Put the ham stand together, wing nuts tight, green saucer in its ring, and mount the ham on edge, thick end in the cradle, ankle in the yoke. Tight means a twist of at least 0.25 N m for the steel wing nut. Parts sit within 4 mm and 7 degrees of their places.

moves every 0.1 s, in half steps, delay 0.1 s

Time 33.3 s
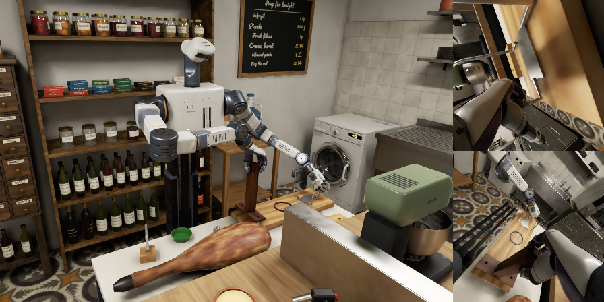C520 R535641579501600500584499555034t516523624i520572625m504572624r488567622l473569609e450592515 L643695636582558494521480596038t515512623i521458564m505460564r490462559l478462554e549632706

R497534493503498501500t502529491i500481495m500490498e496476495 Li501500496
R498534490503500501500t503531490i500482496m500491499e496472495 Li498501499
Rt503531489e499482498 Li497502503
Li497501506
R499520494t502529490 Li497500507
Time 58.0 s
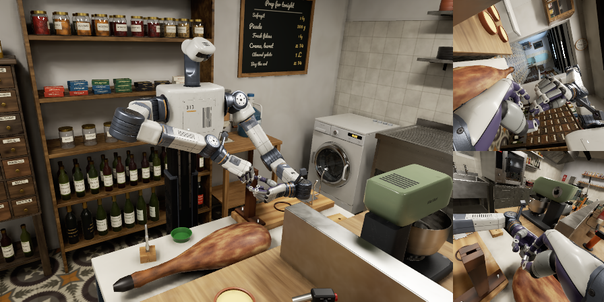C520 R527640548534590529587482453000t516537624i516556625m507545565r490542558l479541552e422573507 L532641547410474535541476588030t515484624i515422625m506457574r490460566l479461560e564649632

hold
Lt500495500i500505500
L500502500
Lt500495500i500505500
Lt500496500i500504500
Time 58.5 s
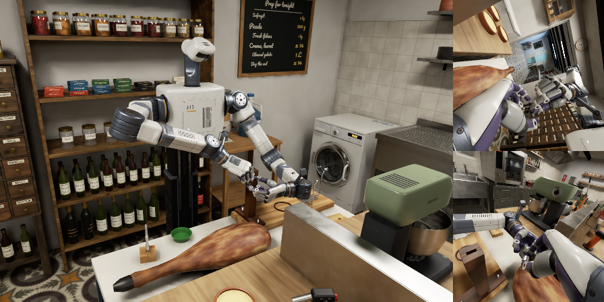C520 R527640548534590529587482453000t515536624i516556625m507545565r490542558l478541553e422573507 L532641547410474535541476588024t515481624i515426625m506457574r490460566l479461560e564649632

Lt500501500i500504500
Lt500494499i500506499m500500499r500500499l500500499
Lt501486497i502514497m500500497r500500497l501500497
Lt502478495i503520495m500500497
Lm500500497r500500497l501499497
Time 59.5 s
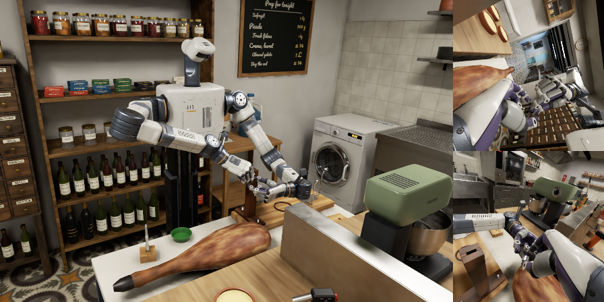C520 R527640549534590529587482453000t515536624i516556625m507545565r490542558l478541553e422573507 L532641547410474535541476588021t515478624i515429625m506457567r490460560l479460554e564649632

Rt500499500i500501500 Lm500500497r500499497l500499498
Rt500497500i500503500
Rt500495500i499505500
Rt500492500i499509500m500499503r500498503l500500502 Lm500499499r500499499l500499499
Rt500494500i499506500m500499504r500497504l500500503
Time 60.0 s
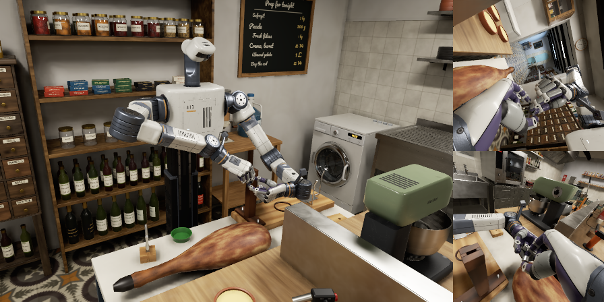C520 R527640549534590529587482453006t515532624i516561625m507545565r490542558l478541553e422573507 L532642547410474535541476588021t515479624i515429625m506456564r490459557l478459552e564649632

Ri499504500m500500503l500500503
Rm500500502r500500502 Lm500499499r499499499
Rm500500502r500500502l500500502
Rm500500502r500500502
R496492497m500500502r500500502
R493484494m500500502r500500502l500500501
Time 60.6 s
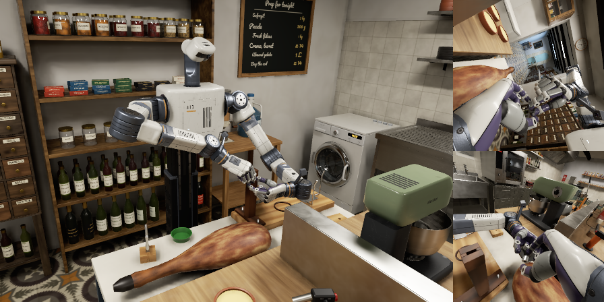C520 R527640548534590529587482453013t515527624i515566625m507544570r490539564l478541557e422573507 L532642547410474535541476588021t515479624i515429625m506455563r489457556l478458551e564649632

R493480494m500500502r500501502l501498502
R492478493m499500502 L500500500
R489470490m499500502l501499501 L503508501491506491500
R486464489 L505516502478514482500
R485460487m500500501 L507518501474516477500
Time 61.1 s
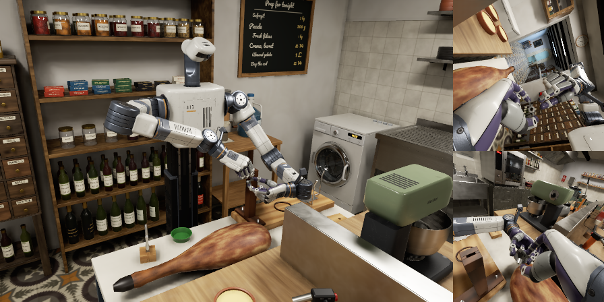C520 R525633546534590529586482453013t515527624i515566625m506543573r490540566l479539559e418568508 L532643548410480538542478588021t515479624i515429625m506455563r489457556l478458551e564648631

R485462487 L505518502474516477500
R489476492 L506516504474516477500
R496492497 L507518506474516477500
Re501494502 L507520506472516478500
L507522506472516478500
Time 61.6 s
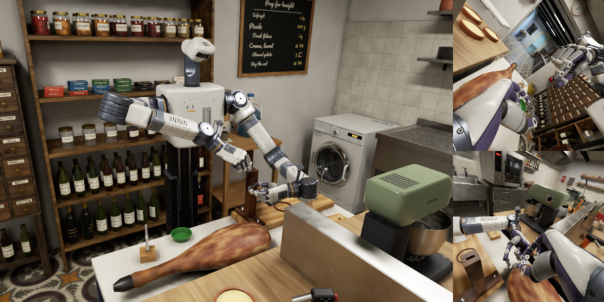C520 R522627544534590529586482453013t515527624i515566625m506543574r490540566l479539560e413560509 L534649549416511553552490585021t515479624i515429625m506455563r489457556l478458551e567644623

L506524508474516477500
L505528511474514477500
L506530513474514477500
L507532514474516477500
L507536514474516477500
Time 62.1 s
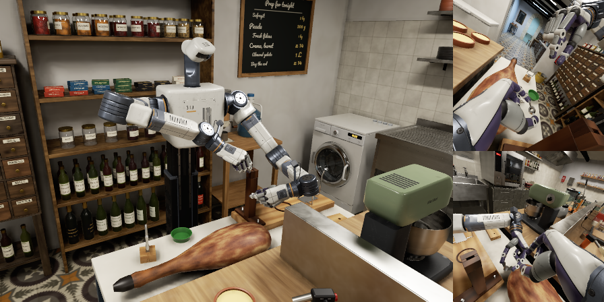C520 R522627544534590529587482453013t515527624i515566625m506543574r490540566l479539560e414560510 L537659553432544558564499577021t515478624i515429625m506455563r489457556l478458551e569641621

L508540516474516477500
L508544521474516477500
L508546523474516477500
L508550523472516478500
L509552524475514479500
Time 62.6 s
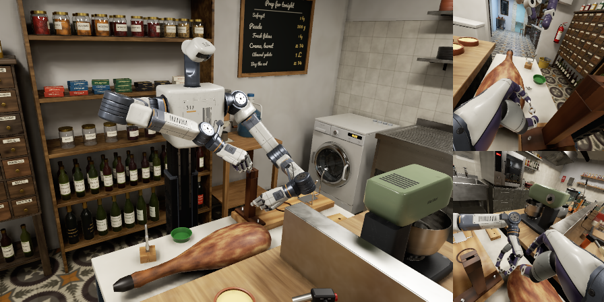C520 R522627544534590529587482453013t515527624i515566625m506543574r490540566l479539560e414560510 L539671557450569553574502567021t515478624i515429625m506455563r489457556l478458551e570642625

L507552525475514479500e511502537
L507552525474516477500
L509552524472516478500
L507550525475514479500
L505530515485508487500
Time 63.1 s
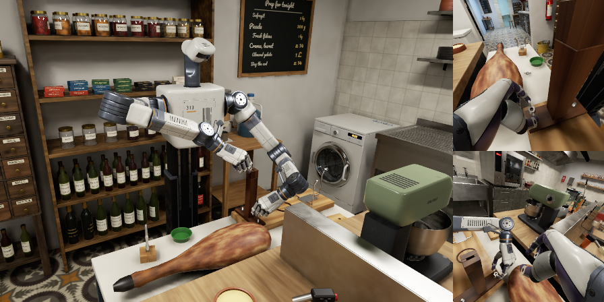C520 R522627544534590529587482453013t515527624i515566625m506543574r490540566l479539560e414560510 L543686563473588539583501555021t515478624i515429625m506455563r489457556l478458551e572643635

L503510505
hold
L499500498500500500500
hold
hold
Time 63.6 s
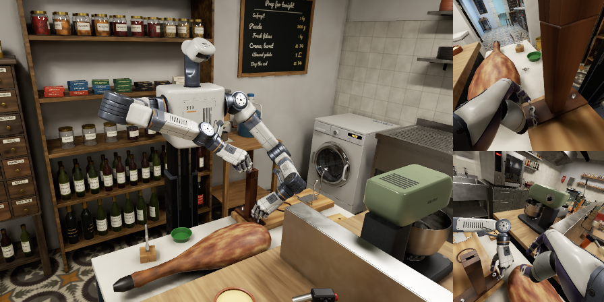C520 R522627544534590529587482453013t515527624i515566625m506543574r490540566l479539560e413560510 L543689565478591535585500553021t515478624i515429625m506455563r489457556l478458551e572643638

hold
L500504500503500501500
L502510499504500500500
L501512497504500500500
L499510498
L500508500
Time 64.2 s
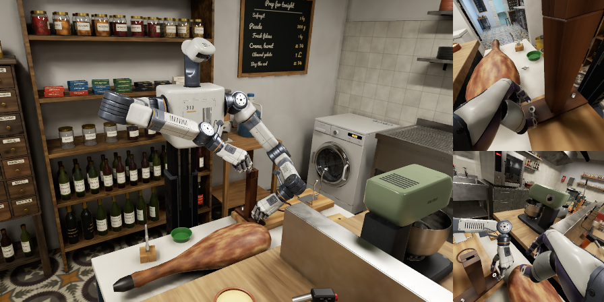C520 R522627544534590529587482453013t515527624i515566625m506543574r490540566l479539560e414560510 L543690564477590538585499553021t515478624i515429625m506455563r489457556l478458551e572644637

L501510502
L501510502
L500508500
hold
hold
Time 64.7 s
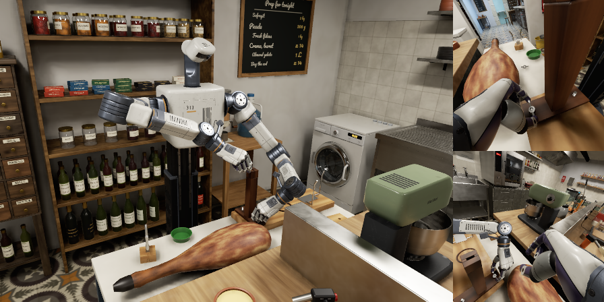C520 R522627544534590529587482453013t515527624i515566625m506543574r490540566l479539560e414560510 L543692564477590538585499553021t516478624i515429625m506455563r489457556l478458551e571644637

hold
R490516498505514502500t500503500i500498500 Lt500489498i501510498
R481532498509530505500t501511498i502490498m500500498r500500498l500500498 L500502500498498501500t501500500i500501500
R478538499510536506500t500504499i500496499m500500501r499500500l500500499 L502502499485496501500t500502500i500498500
R479538499511536508500t501511497i501490497m500500498r500500498l500500498e507532492 L504502498470496503500t500504500i500496500
R479536499511536508500t500495501i499504501m500500501r500500501l500500501e514526496 L508504498464494504500t499510500i500489500m500501503r500501502l500501501
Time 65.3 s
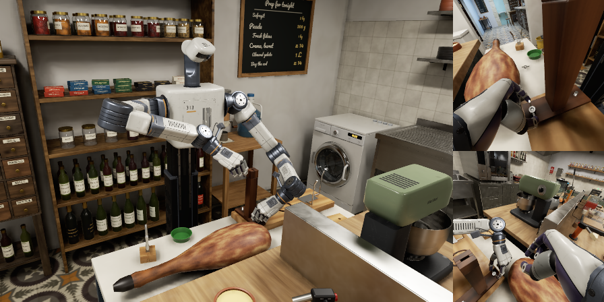C520 R519632544536589527577488438002t516534623i516560624m506543573r490540565l479539558e413567508 L543693564477591533584501554024t516480624i515428625m506455563r489457556l478458551e571644639

R480536500510534506500i499505502 L513506500463494502500t499519499i500483500m500501506r501503503l500500503
R479538499510536506500m500500502 L521506501465494501500t499514500r500502506l500501503
R479538499511536508500 L525504501470494503500m500500506r500501504l501502505
R479538499511534508500 L526504503483496501500t500501500m500500505r500500503l501501503
R479538499511534508500 L525504506494500501500m500501505r500500502l500500503
